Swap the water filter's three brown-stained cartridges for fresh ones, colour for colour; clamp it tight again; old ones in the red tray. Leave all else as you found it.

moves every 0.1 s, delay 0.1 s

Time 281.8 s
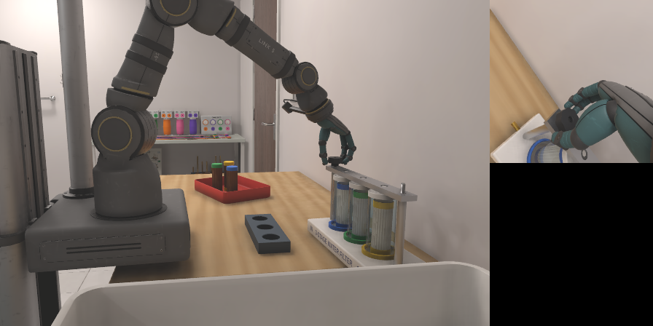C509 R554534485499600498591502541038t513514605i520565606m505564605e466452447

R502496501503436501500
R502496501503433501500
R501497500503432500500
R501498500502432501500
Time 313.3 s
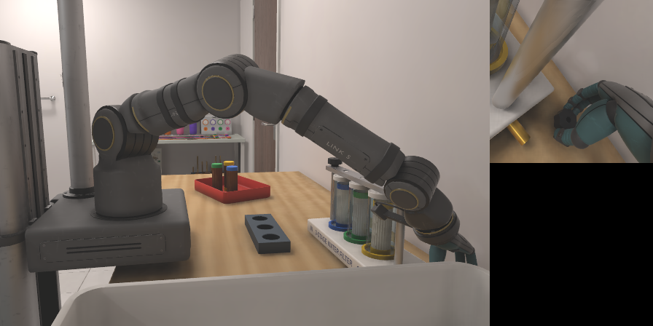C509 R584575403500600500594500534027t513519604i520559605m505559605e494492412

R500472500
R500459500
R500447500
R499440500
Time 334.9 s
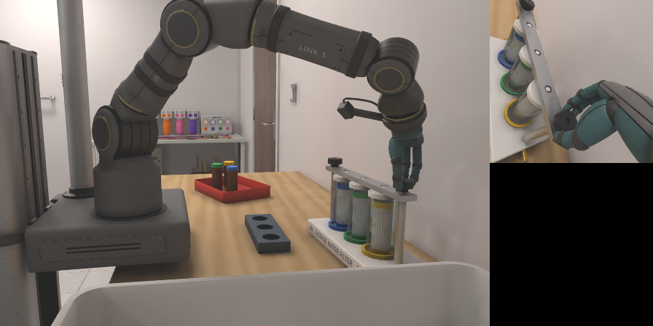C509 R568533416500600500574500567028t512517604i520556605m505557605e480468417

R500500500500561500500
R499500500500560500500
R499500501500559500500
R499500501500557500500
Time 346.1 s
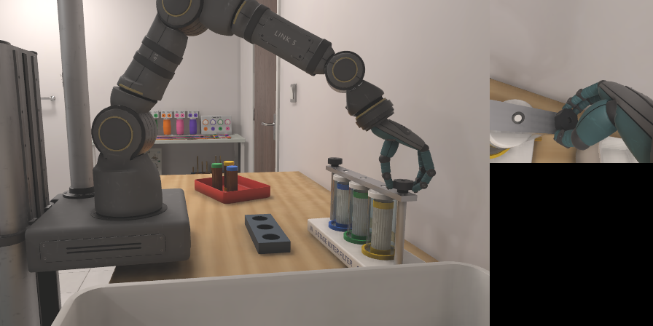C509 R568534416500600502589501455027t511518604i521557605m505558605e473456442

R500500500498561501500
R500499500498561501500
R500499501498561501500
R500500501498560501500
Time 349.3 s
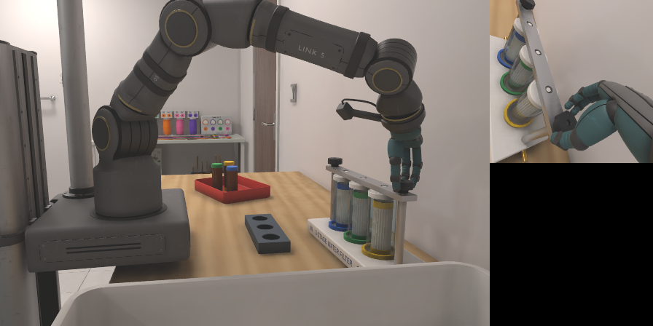C509 R568533417500600499561500579038t514514605i520564605m506564605e479468417

R499501499501474501500
Rt498502500
hold
hold
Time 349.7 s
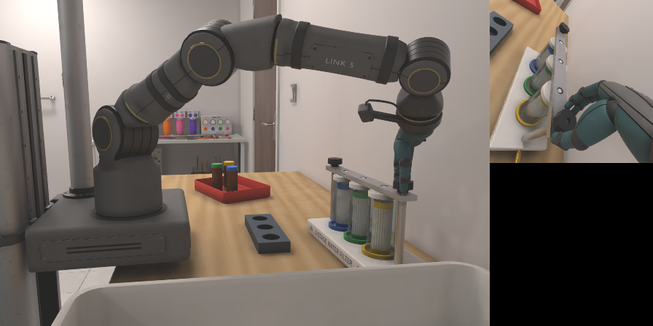C509 R568534417500600500534500594037t513514605i520564605m506564605e488479414

R500500500500501500500m500499500
R500500500500502500500t500501500i500494501m500495500
R500500500500504500500t501500500i500490500m500495500
R500500500500506500500i500495500m500495500
R500500500500513500500i500496500m500495500
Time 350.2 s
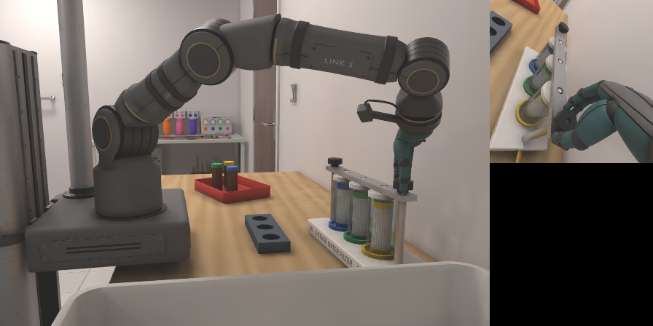C509 R568534417500600500535500594033t512515605i520559606m506560605e487479414

R500500500500521500500t500504499m500499499
R501499500500536500500t501509499i499496499m500498499
R501500499500548500500t501512498i499495498m500497498
R500500499500557500500
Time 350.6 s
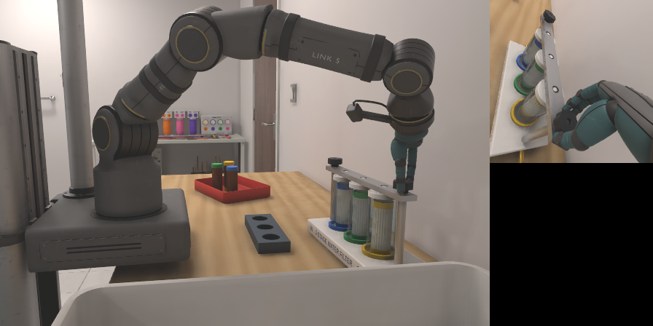C509 R568534417500600500556500583030t512515604i520556606m506558605e482472415

R500500500500560500500t502512498i499494499m500495499
R500500500500560500500t503512498
R500500500500560501500t503513497i499492498m499494498
R499501500500558501500t503514497m499493498
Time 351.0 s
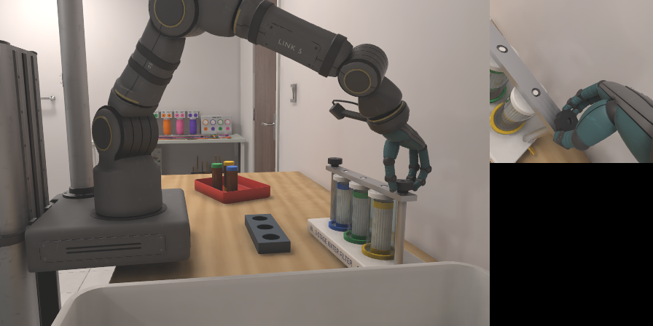C509 R568534416500600501596500527028t511517604i520557606m506558605e473459426

R499500500499557500500t504514497i499491497
R499500500499557500500m500492498
R500500500499558500500
R500500500499560501500
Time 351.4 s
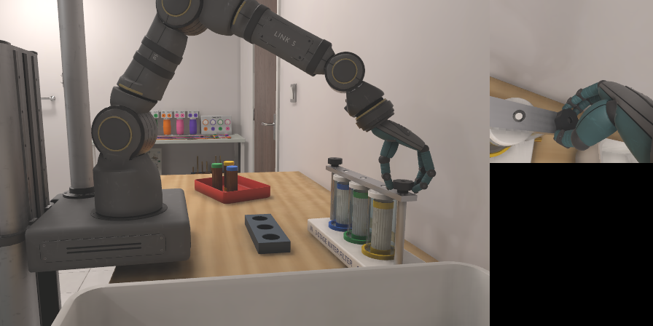C509 R568534416500600502591501458027t512518604i521557605m505558605e474456443

R500499500498561501500
R500499500498561501500
R500499500498561501500
R500499501498561501500
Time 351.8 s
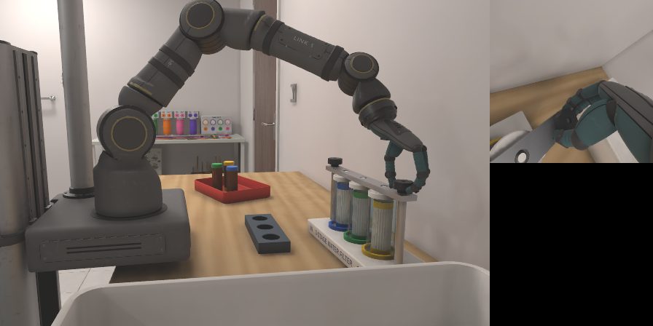C509 R568534416501600502540502409027t513518604i521557605m505557605e482463458

R499499501499559501500
R499500502499544501500
R499500502500524501500
hold
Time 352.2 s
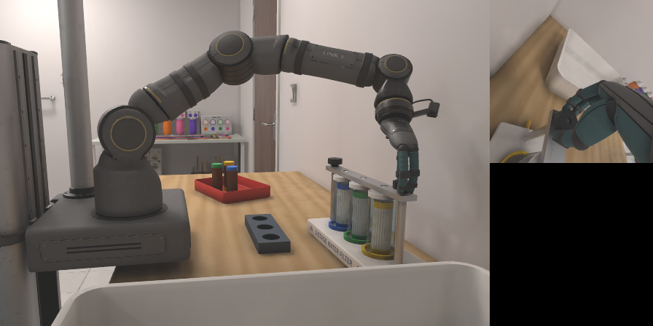C509 R567534416501600500473501404027t513517604i521557605m505557605e495478459

hold
R500500501
Rt501512498i498492498m500494498
R500500501500498501500t500505499i499497499m500498499
R500499501500495501500t500499500i500501500m500501500
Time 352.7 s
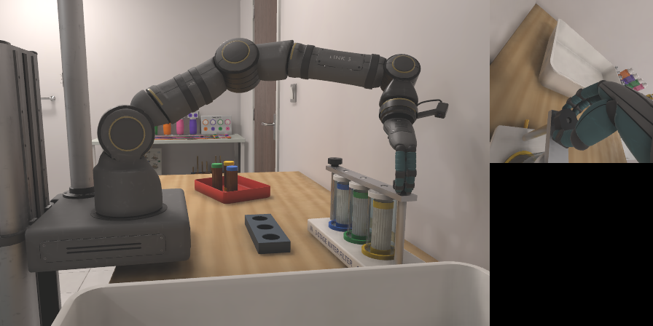C509 R567534416501600500466501406027t513517604i521557605m505557605e497481458

R500499501500488501500t500499500m500501500
R500500500500480500500t500498500i500501500m500501500
R501500500500466500500t500498500i500502500m500502500
R501499500500453499500t500497500i500503500m500503500
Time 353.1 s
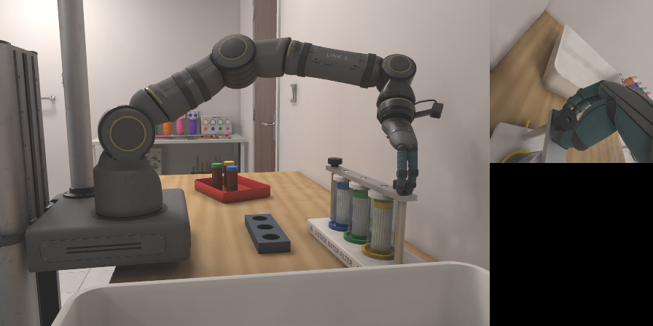C509 R567534416500600500477500403031t513515604i521559605m505559605e495478460

R501499500500444500500t500498500
R500499500500440500500t500499500i500502500m500503500
R501500500500439500500t500501500i500502500
R501501500501440499500i499502500
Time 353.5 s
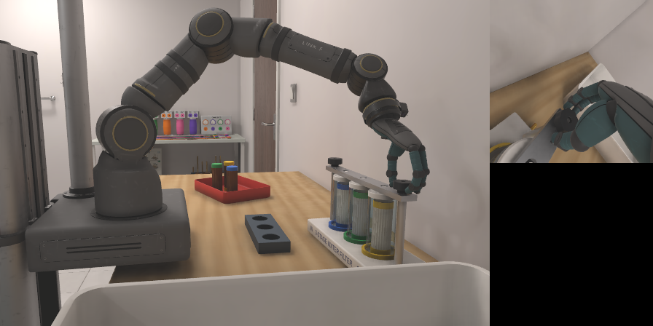C509 R568534416499600501538501407037t513513604i521562605m505563605e483464459

R501500500501441499500
R501499500501443499500
R501498499500444499500
R501498499500444499500
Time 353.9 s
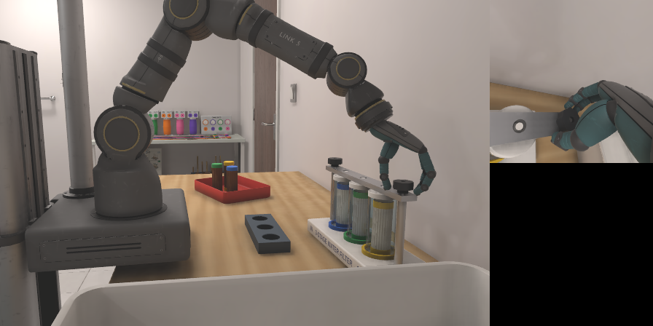C509 R568535416499600501590502455037t513514604i520564605m505564605e474456445

R502497499501443498500
R502498500502441499500
R502497500502440499500
R501498500502439499500
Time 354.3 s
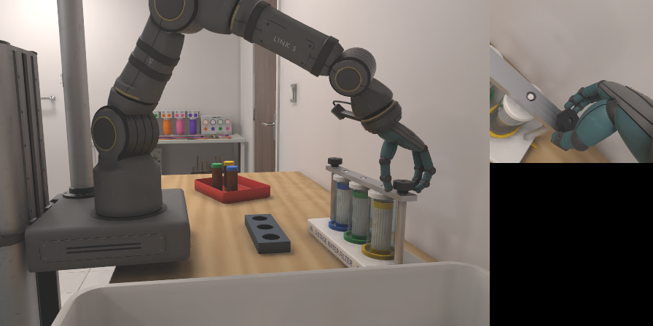C509 R568534416499600499598501522037t513514604i520564605m505564605e473459427

R500499500502439499500
R500500499502439500500
R499500499502450500500t499501500
R499501499501470501500
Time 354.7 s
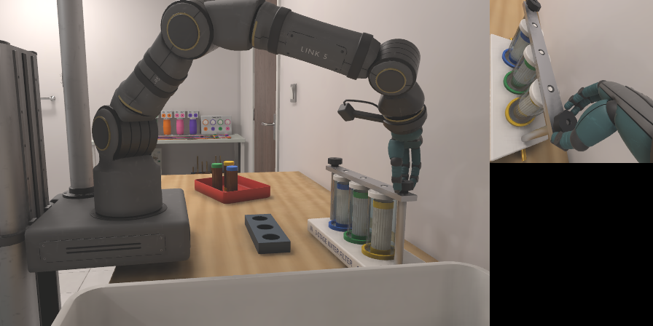C509 R568534417501600499557500582038t513514604i520564605m505564605e482471415

R499501500501488501500
hold
hold
hold
